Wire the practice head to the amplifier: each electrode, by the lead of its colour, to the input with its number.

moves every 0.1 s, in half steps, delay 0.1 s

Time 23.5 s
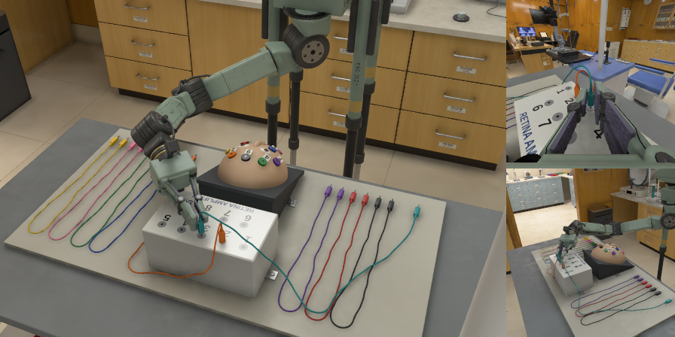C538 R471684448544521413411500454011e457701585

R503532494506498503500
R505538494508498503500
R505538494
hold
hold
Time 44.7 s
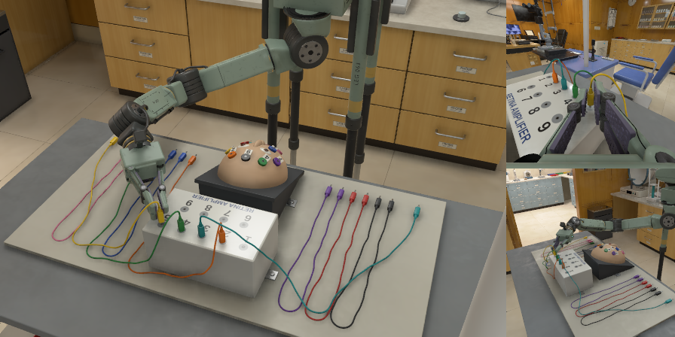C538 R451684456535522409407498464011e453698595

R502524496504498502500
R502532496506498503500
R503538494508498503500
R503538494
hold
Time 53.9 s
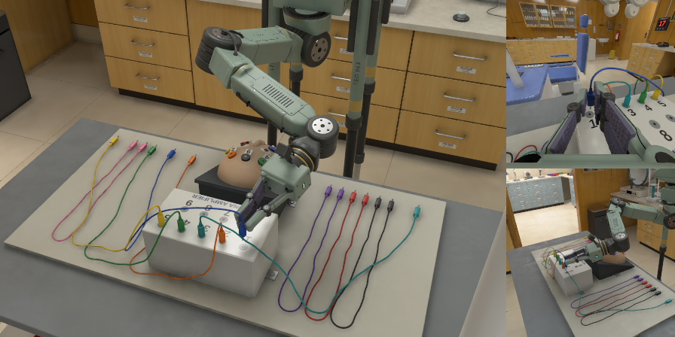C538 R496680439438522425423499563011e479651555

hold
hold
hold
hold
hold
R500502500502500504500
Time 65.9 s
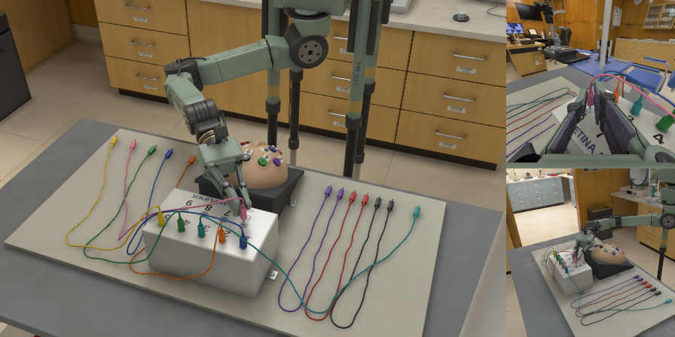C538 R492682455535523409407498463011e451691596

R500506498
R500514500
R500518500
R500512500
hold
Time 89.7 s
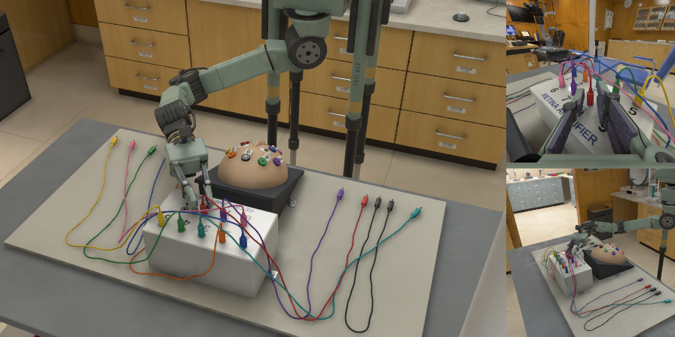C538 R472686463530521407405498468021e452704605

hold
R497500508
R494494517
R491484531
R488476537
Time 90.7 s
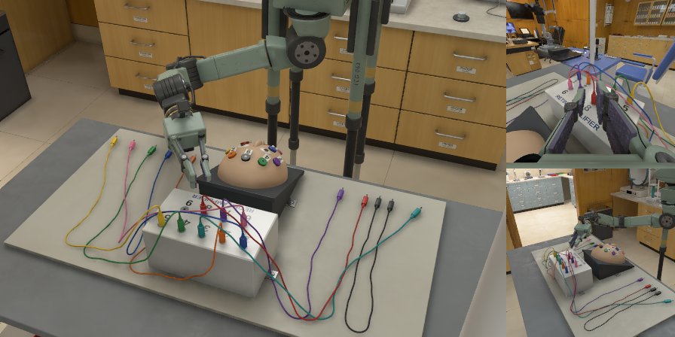C538 R472677472530526408405500469018e449697611

R568492523535500496500
R586504521545504493500
R601516519553506492500
R609526518558508488500
R611534516560510486500
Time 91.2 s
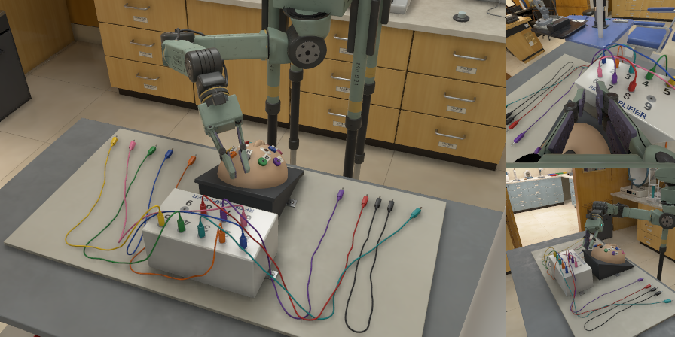C538 R494678478530557424405517475018e448674607

R613540514560512488500
R615540514559512490500
R619542519561514492500
R617540518559516496500
R615538520556516502500
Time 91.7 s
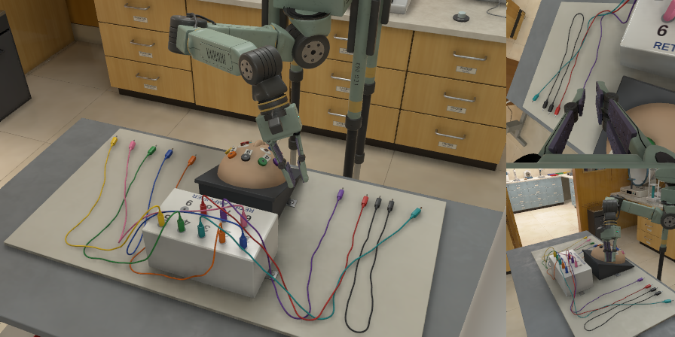C538 R525688482530587462406533502018e458653584

R615538520558518506500e588470389
R609538520555518514500e598484390
R603538519552518518500e604510390
R591536518544516519500e600520408
R581538517536512520500
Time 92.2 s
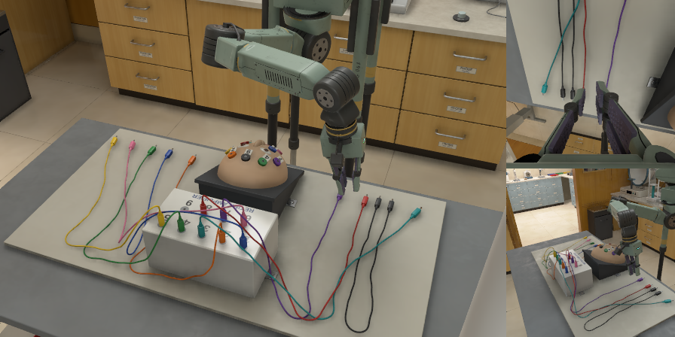C538 R554699487518598506406515531018e482647554

R567536515525508515500
R553534512513506509500
R535532508506502505500
R523526507
R514520503
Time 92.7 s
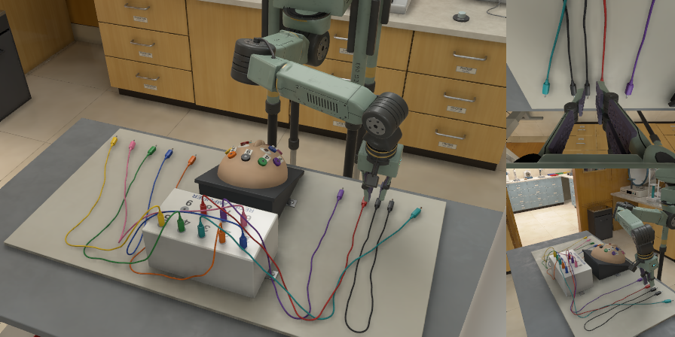C538 R569708490508597522407500538018e499651541

R506514501
R502508500
hold
hold
R500500500
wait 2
R500508500
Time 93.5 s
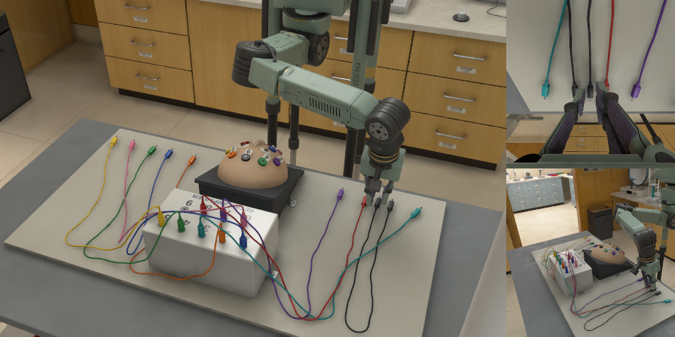C538 R570710491509597521407500538018e500652541

R502514500
R502520500
R500522500
R500520500
R500512500
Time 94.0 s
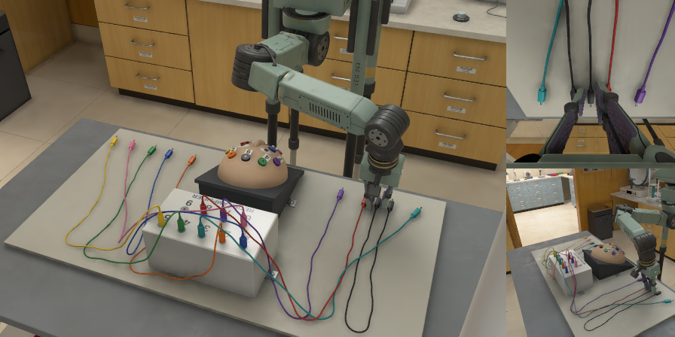C538 R570715491509597521407500538018e500654540

R500506500
R500504500500500500482
hold
hold
hold
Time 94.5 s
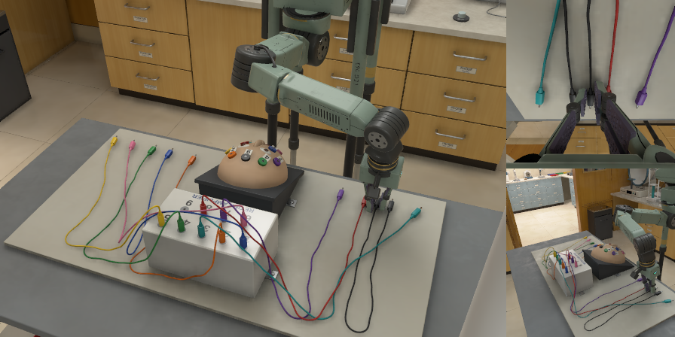C538 R570716491508597521407500538012e500655540

hold
hold
hold
hold
R500494498
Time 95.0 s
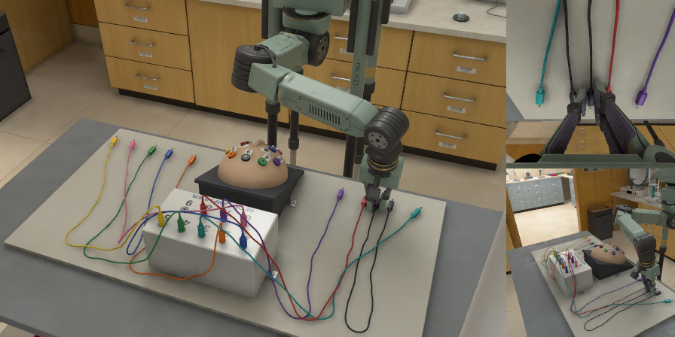C538 R570716491508597521407500538011e500655540

R496484498
R489468491
R478454482
R459448466
R441446451498498500500
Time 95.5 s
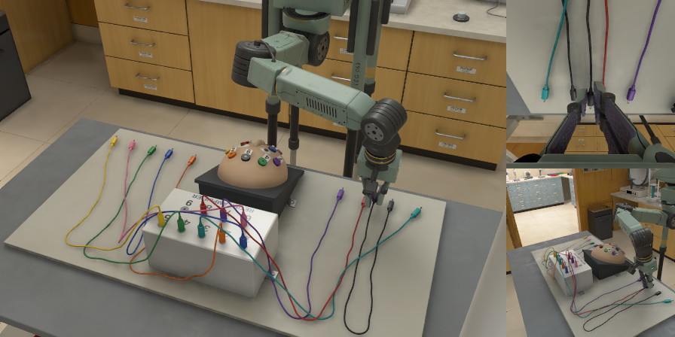C538 R567708488509597521407500538011e500652541

R426448442488494495500
R416446435475490489500
R413442432461486486500
R416436435454482483500
R418432437452480483500
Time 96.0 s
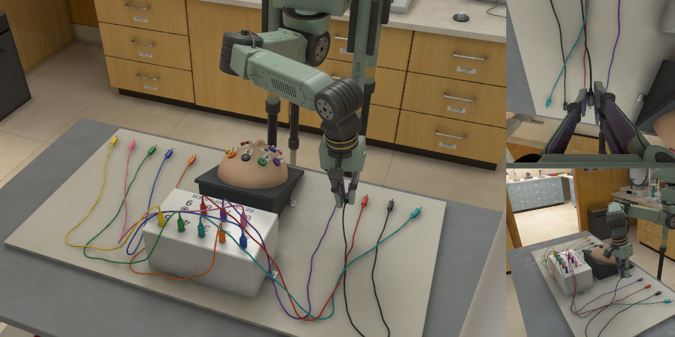C538 R545693471516599501405515528011e493648546

R416434439449480485500
R414436443447480486500
R407436446445480486500
R402442453445482488500
R399450463447484492500
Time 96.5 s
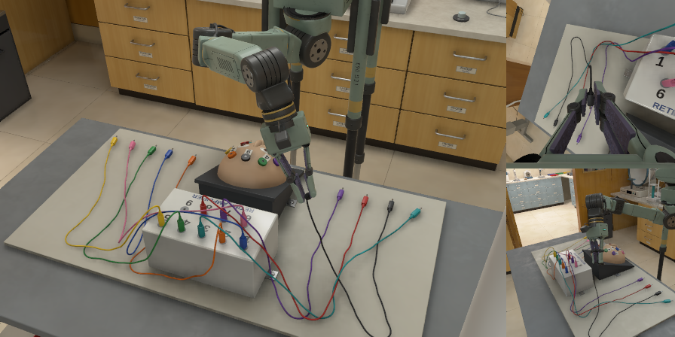C538 R521675456533586461406534497011e475650560

R390456476444486494500
R386466492446486496500
R383478508443488502500
R383488522443490504500
R388498532447492506500
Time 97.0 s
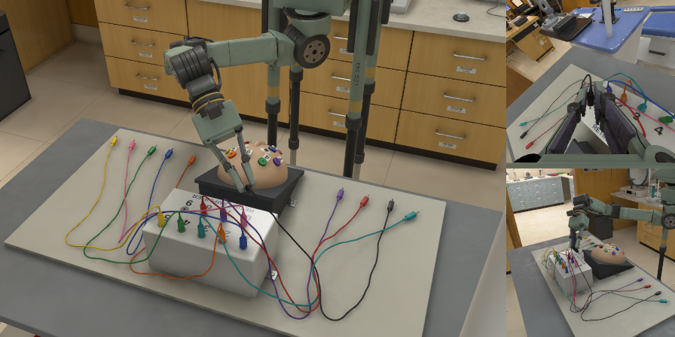C538 R491665453541556428409526468011e458666577

R399506538451492509500
R416510537459494510500
R428514537467498509500
R442522532475500507500
R457532526481500506500
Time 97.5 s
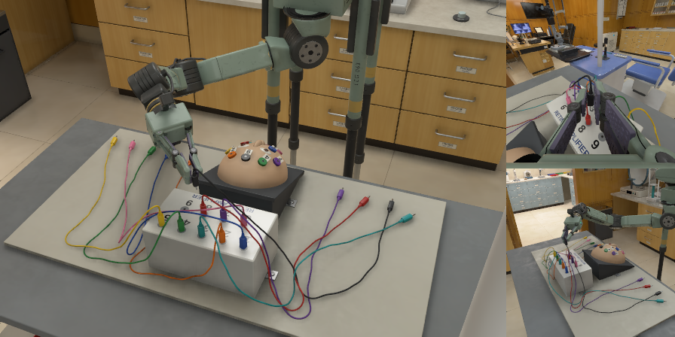C538 R467667463541528413409504458011e451691595

R474542515489498505500
R485548508494498501500
R493544505
R498536502
R500526500
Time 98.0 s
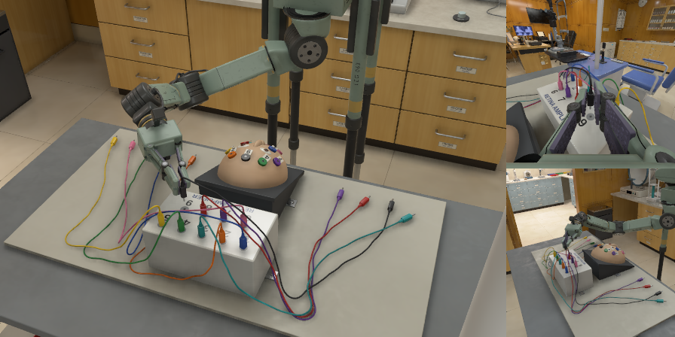C538 R461678467541522412410498457011e453704600

R500518500
hold
hold
hold
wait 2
R500504500
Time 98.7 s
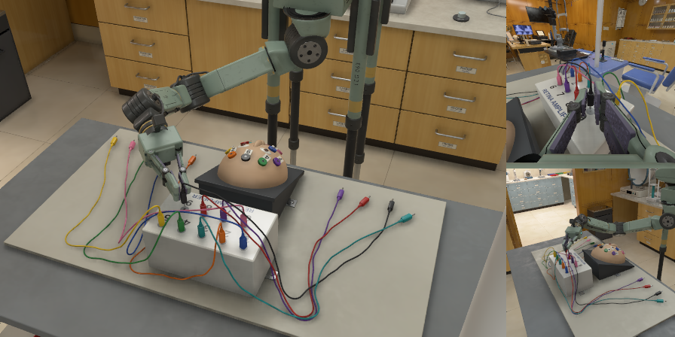C538 R461681467541522412410498457011e453706601

R500510500498500500500
R500516498
R500518498
R500514500
hold
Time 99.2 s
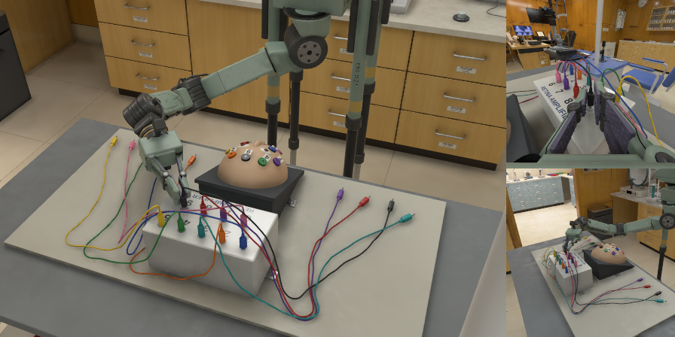C538 R461684467541521411410498457011e454709601

hold
hold
R502510498504500502500
R502518498
R502526496506498503500
R503534494508498501500
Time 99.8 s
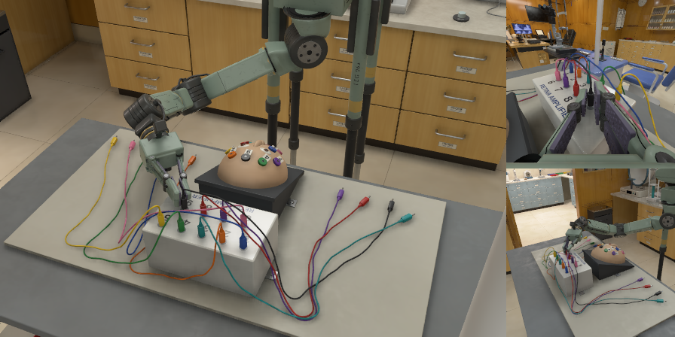C538 R461685467541521411409497458011e454709602

R504528496
hold
R505528494
hold
hold
R502514498504500500510
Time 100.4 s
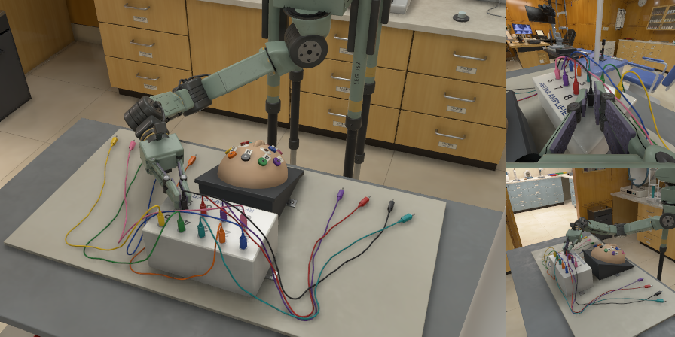C538 R461686467541521411409497458011e455710602

R500504500500500500507
R500494500
R498492500
R495492510
R490494519
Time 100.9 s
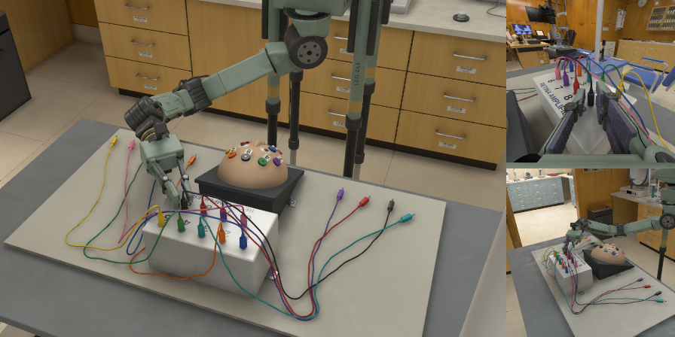C538 R461686467541521411409497458018e455710602

R484486537502500500500
R476480552506500499500
R472480569519502496500
R467490581535506494500
R464498591549510491500
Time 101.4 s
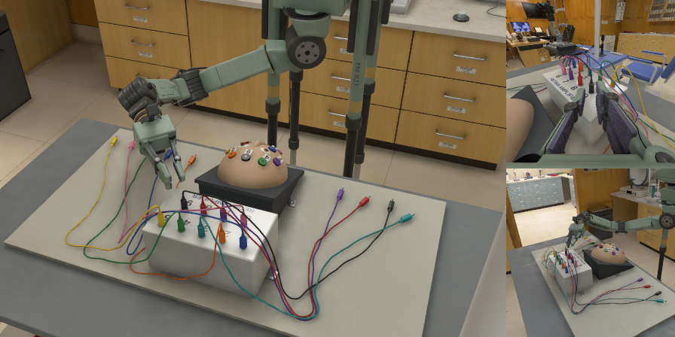C538 R456682480540529413409503459018e452707610

R461508598559512492500
R461518604561516494500
R456528608563522497500
R459538604560526500500
R462544596558528504500e502432538
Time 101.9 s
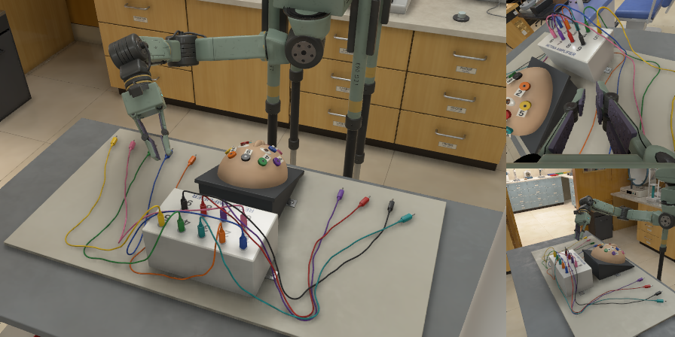C538 R445687508530568433405525483018e447685627

R464544591558528504500
R465540585560530506500
R470534575559528508500
R473530566557526508500
R474528560559526508500
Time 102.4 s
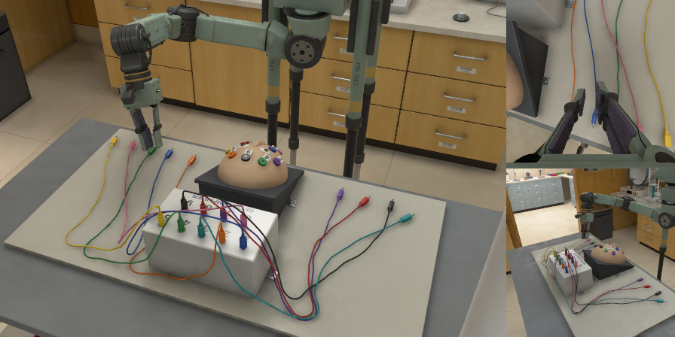C538 R436697531513595472404519521018e449667633

R476528554558522506500
R479530548548516505500
R481534542536512506500e505474474
R486536533522506504500e507474495
R491532523e504486504
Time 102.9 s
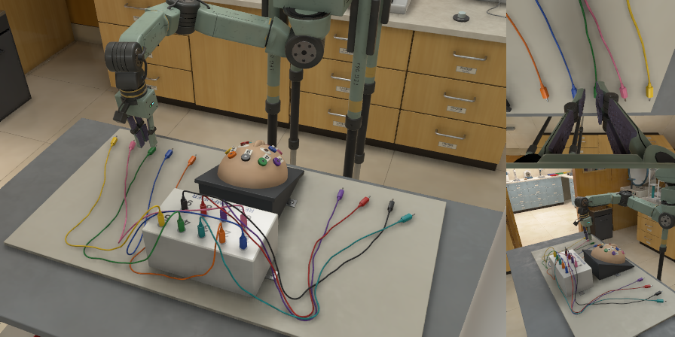C538 R431706544506599512409501541018e450655624

R495524513502500500500
R497516506
R500508500
hold
hold
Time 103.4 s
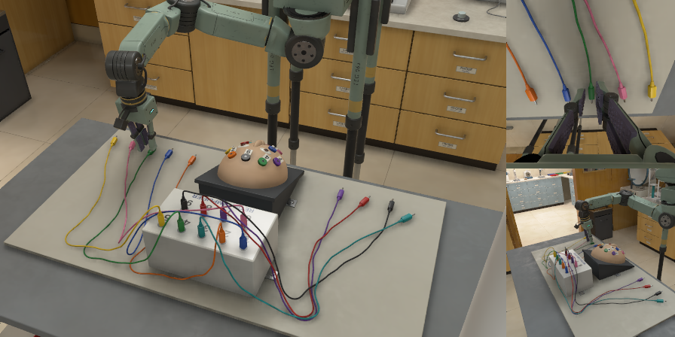C538 R430711546506599514409500542018e450654625

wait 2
R498508500500494500500
R498516500500490500500
R500520498
R500520498
R500518500
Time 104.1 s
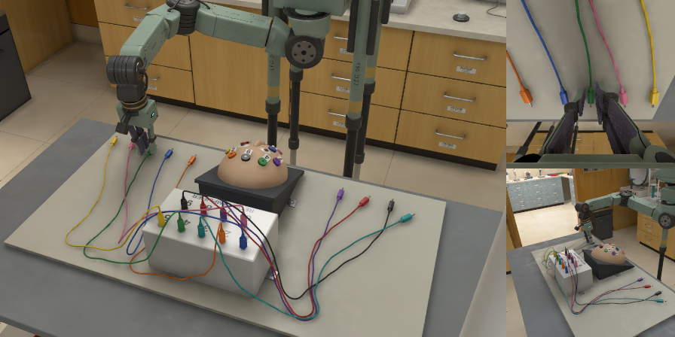C538 R430714546506599514407500537018e450655625

R500514502
hold
R500504500
R500504500500500500482
hold
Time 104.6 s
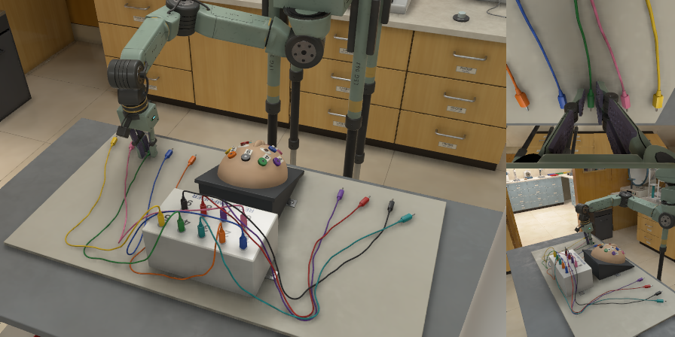C538 R430716546505599514407500537018e450657625

hold
hold
hold
hold
hold
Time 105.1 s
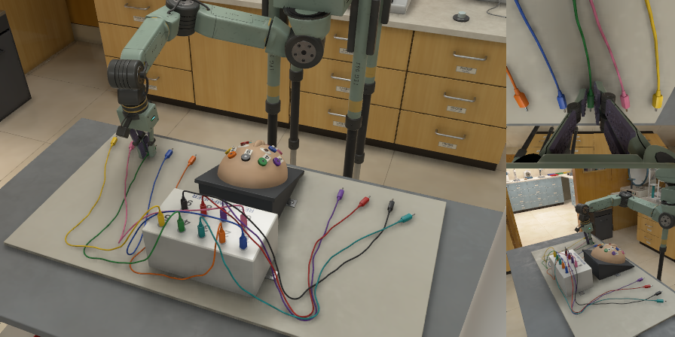C538 R429716546505599514407500538011e450657625

hold
R502492498
R507482495
R518466486
R533456477498498498500
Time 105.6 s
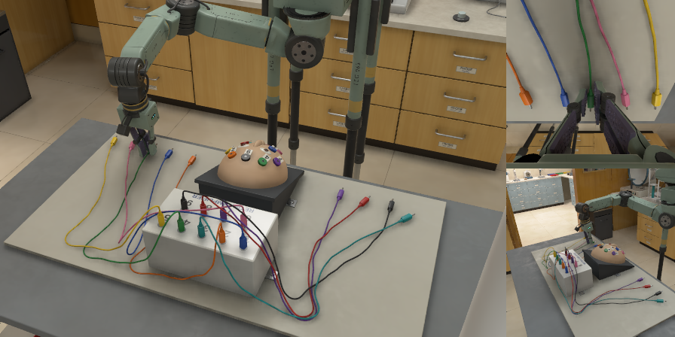C538 R430714546506599514407500538011e450656625

R552446463489492493500
R567442455479488488500
R582438448468478482500
R590436447458470479500
R595430454452464479500
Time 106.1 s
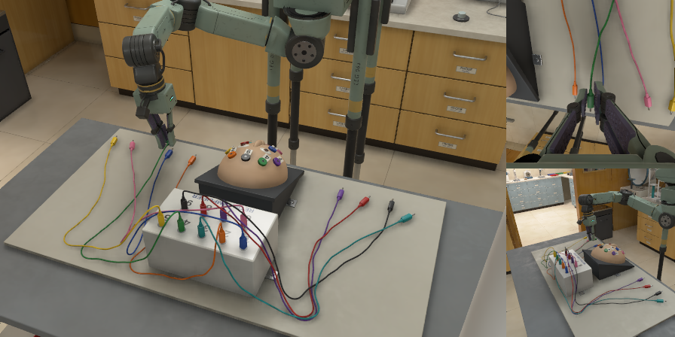C538 R448698534514599497404515523011e450653624

R595426462452462481500
R597428458450458483500
R598436450449456487500
R599446440444454494500
R598456434442456498500
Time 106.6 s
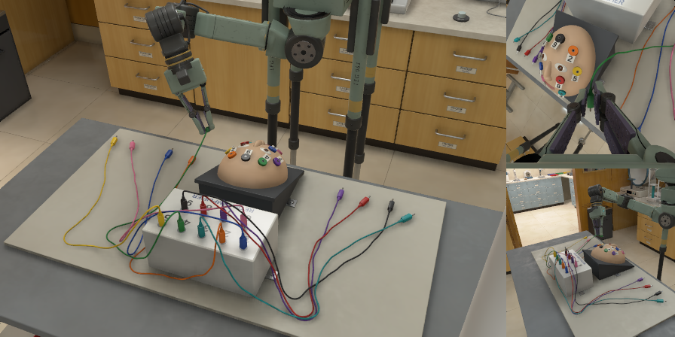C538 R473680522535586464407527477011e449662627

R596464430437456503500
R592472429437460507500
R579480436445468510500
R570486443452474513500
R562494448465482510500
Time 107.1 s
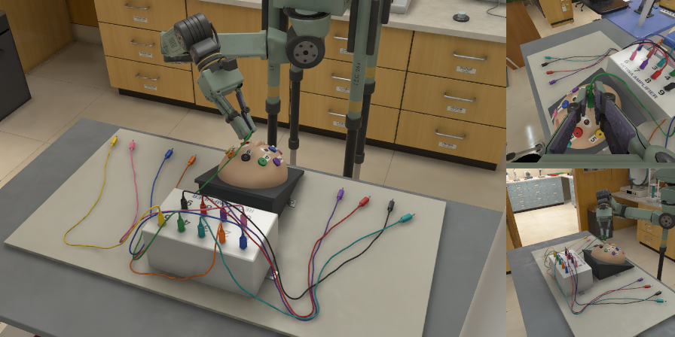C538 R497672504547563438422497438011e447678618

R549502457479492506500
R533514469490496503500
R520522480
R507520491
R500516498
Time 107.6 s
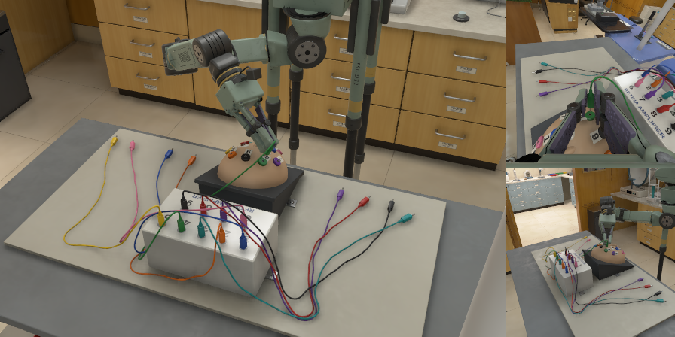C538 R507674495549556433427485434011e448683610

hold
hold
hold
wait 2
R498504502498500500500
R496506504
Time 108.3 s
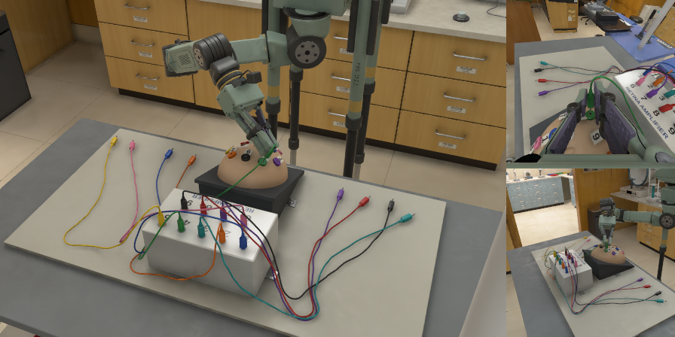C538 R507676495549556433427485434011e448684610

R493512505
R493516505
R496512502
hold
R498504500
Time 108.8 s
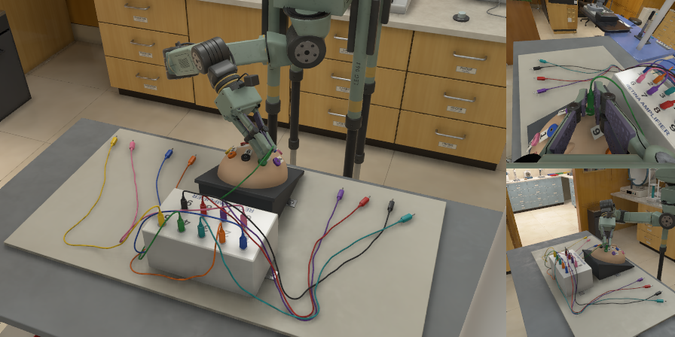C538 R506678496549555433427484434011e448687612

hold
R498504500
R496510502
R494518501504500502500
R492524503506500503500
R490528503508500503500
R490526503
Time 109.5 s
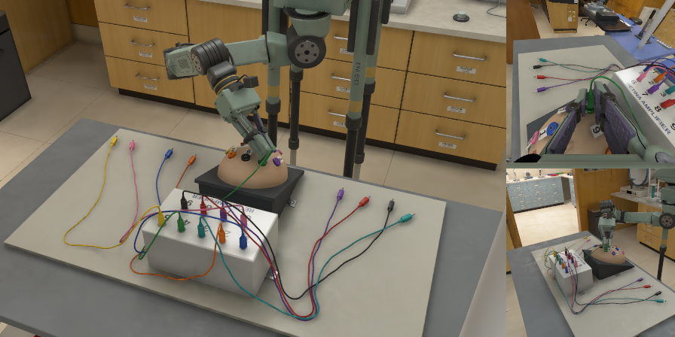C538 R505679496549555433427484434011e448688613

R492522501
hold
hold
R496510500504500502510
R498502500500500500507
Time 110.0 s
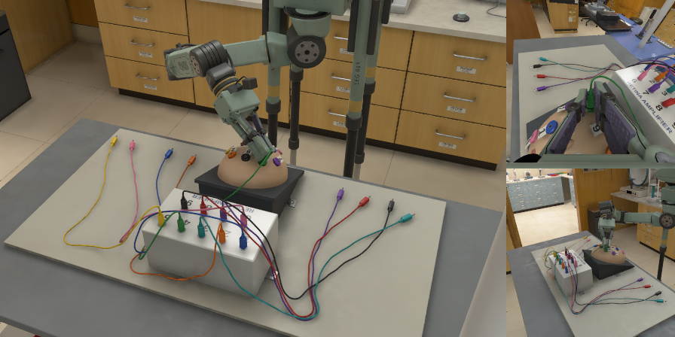C538 R505680496550555433427485433011e448688613

R502492500
R502492502
R497492506
R491488509
R488476519
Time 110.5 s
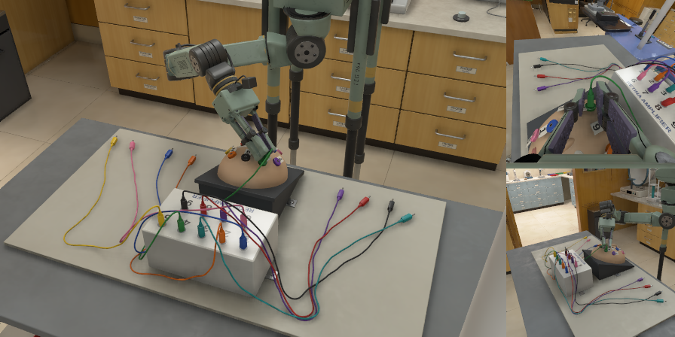C538 R504679497550555433427485433018e448688613

R485464525
R492452519
R501446508502502500500
R514450501506502499500
R527458495510504497500
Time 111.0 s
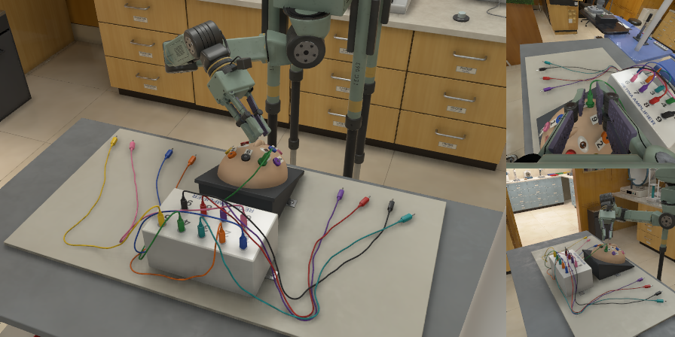C538 R502669501549556433427485434018e447683615

R543472489521510496500
R560482484529516495500
R579500480539522492500
R591518475550530487500
R599538474554536486500
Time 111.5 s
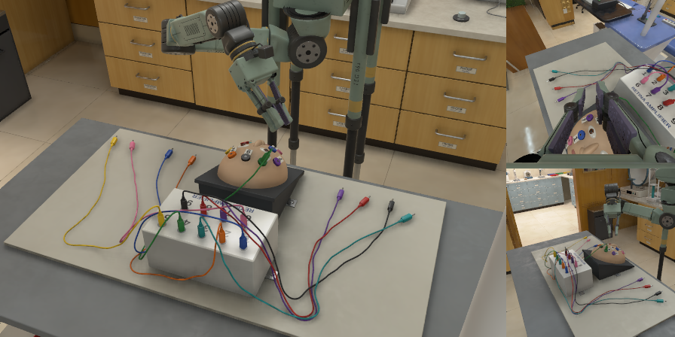C538 R516663498545568442419503441018e449662604

R607552475558540486500
R605562477558540488500e559446398
R605568479557540492500e565476384
R598570484554540500500e571504379
R596572488553540508500e583510378
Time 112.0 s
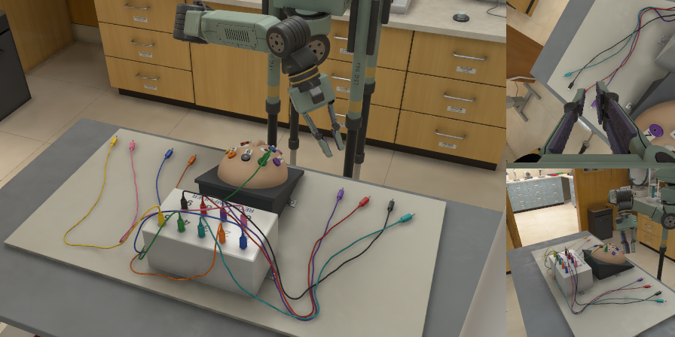C538 R544677491537587469407534484018e464644578

R592574490551538515500e597514384
R586572489548536523500e610510393
R573568492541530527500
R563558495531524527500
R551552497522516522500
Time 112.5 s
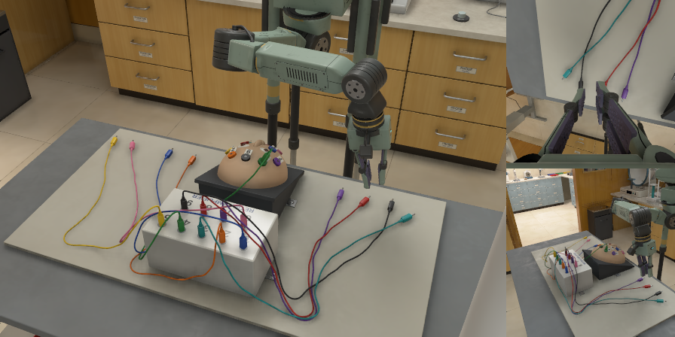C538 R567696488517598503406516529018e491647548

R538550498512510515500
R524542499505504507500
R516534500502502502500
R508524499
R504516500
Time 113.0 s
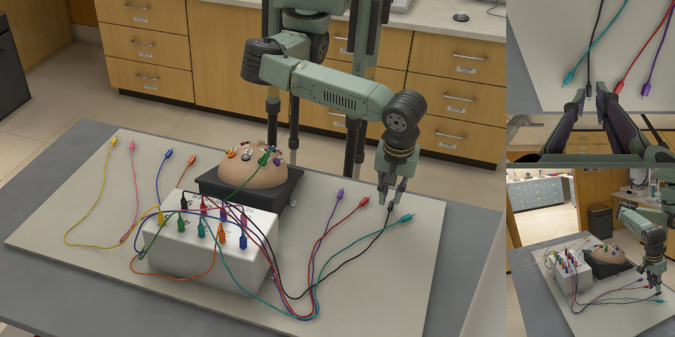C538 R576708488506599515408500538018e505650539

hold
R500502500
hold
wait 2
R500506500
R502514500500498500500
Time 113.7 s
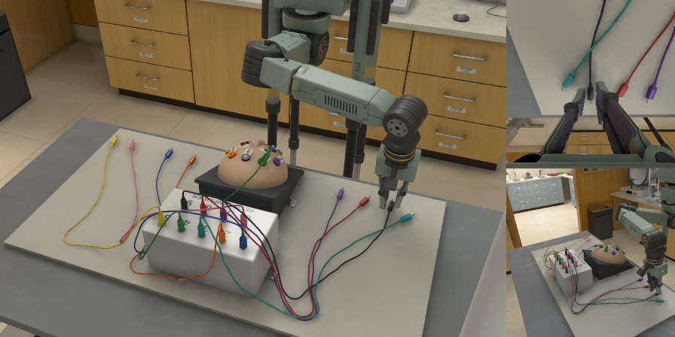C538 R577711488506599514408500538018e505651539

R502520500
R500522500
R500518500
R500514500
hold
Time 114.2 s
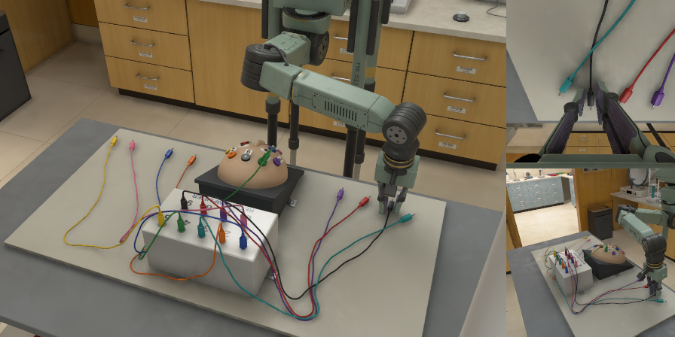C538 R577715488506599514407500537018e505653538

hold
R500502500500500500482
hold
hold
hold
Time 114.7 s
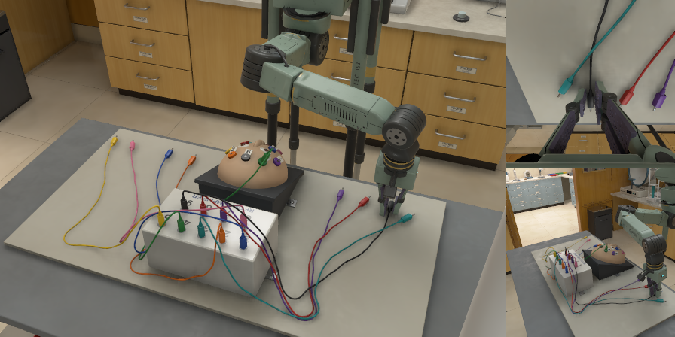C538 R577716488506599514407500537012e505653538

hold
hold
hold
hold
hold
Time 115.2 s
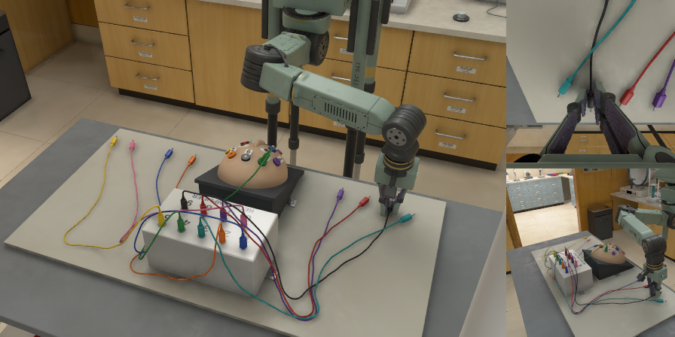C538 R577716488506599514407500537011e505653538

hold
R498492500
R494482499
R484466498
R472454499498498498500
R452438497489492493500
R434428499479486490500
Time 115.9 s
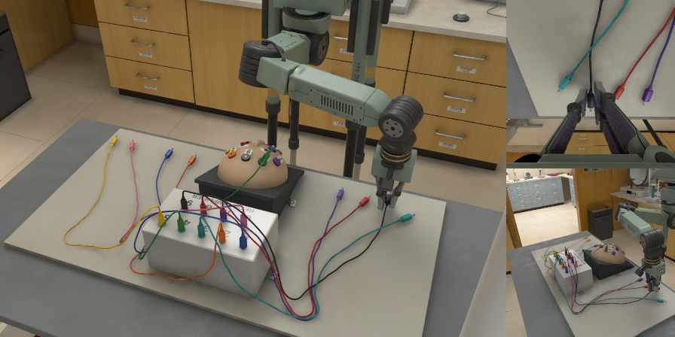C538 R574709487506599514407501537011e503650540

R420422499467476484500
R411420501458468481500
R403420504452464483500
R403422504451466485500
R399422503449468487500e398538608
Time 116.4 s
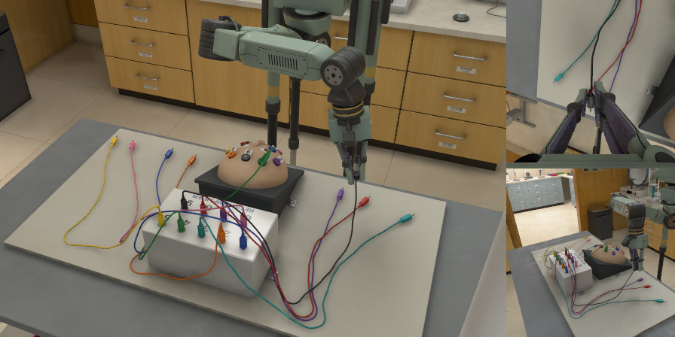C538 R552689488520597484403522510011e477644560

R401424508449472489500e413552603
R400426510447476490500e423566604
R398428511445478492500
R400436515443482492500
R404444518445486492500
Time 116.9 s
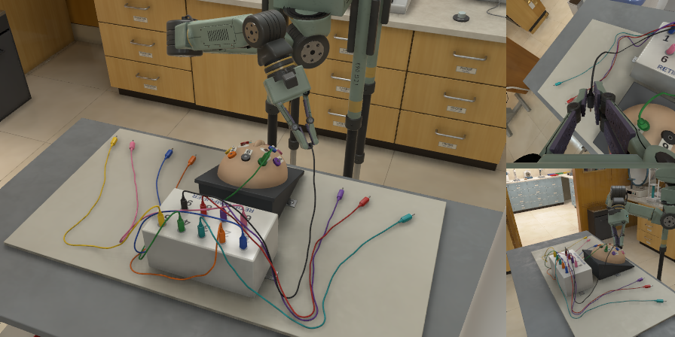C538 R525668490537576446408526472011e454659590

R407456520447492490500
R411472521449494491500
R424494518455496491500
R432512515461498492500
R449524511473500493500
